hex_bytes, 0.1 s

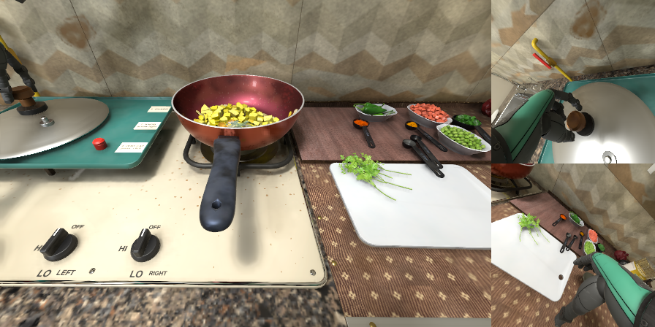R 451 200 173, 0 100 0, 0 0 100, 96, tips 15 -12 123, 21 106 124, 4 106 125, -13 107 122, -28 104 102. L -487 168 438, -1 100 0, 64 0 -77, 16, tips -5 -26 124, 34 -69 125, 7 -44 72, -10 -41 64, -22 -40 58. Base. Head 0 24. Camera 305, 0 65 76, 100 0 0

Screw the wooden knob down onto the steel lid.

800800800800800800000800800800800800800800800800800800800800800800800800800800800800B5885F80D8027AF7F3801800800800800800800800800800800800800800800
